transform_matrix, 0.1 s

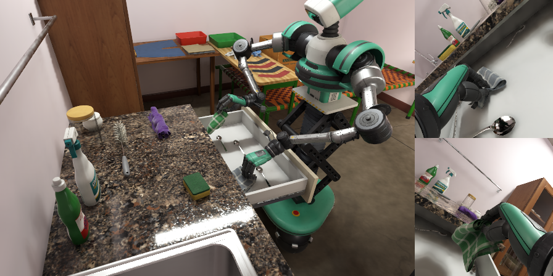R 509 -84 177, 82 1 -57, 57 2 82, 0, tips 15 49 120, 23 60 127, 4 57 126, -13 49 122, -28 51 109. L 504 216 26, 34 1 -94, -94 -1 -34, 0, tips 15 -42 125, 22 -53 126, 1 -50 126, -13 -47 122, -27 -49 109. Base. Camera 941 994 826, -26 -78 -57, -95 32 -1
right matrix: -0.015 0.565 0.825 0.509 1.000 0.016 0.007 -0.084 -0.009 0.825 -0.565 0.177; gripper: 0.000; thumb: 0.015 0.049 0.120; index: 0.023 0.060 0.127; middle: 0.004 0.057 0.126; ring: -0.013 0.049 0.122; little: -0.028 0.051 0.109
left matrix: 0.008 -0.939 0.345 0.504 -1.000 -0.006 0.007 0.216 -0.004 -0.345 -0.939 0.026; gripper: 0.000; thumb: 0.015 -0.042 0.125; index: 0.022 -0.053 0.126; middle: 0.001 -0.050 0.126; ring: -0.013 -0.047 0.122; little: -0.027 -0.049 0.109
base: 0.000 0.000 0.000

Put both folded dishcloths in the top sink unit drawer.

right matrix: -0.015 0.565 0.825 0.508 1.000 0.016 0.007 -0.084 -0.009 0.825 -0.565 0.177; thumb: 0.020 0.074 0.105; index: 0.020 0.035 0.116; middle: 0.005 0.045 0.120
left matrix: 0.008 -0.940 0.341 0.501 -1.000 -0.008 0.002 0.216 0.001 -0.341 -0.940 0.025; thumb: 0.015 -0.036 0.122; index: 0.022 -0.059 0.125; middle: 0.003 -0.062 0.125; ring: -0.013 -0.062 0.122; little: -0.029 -0.064 0.110
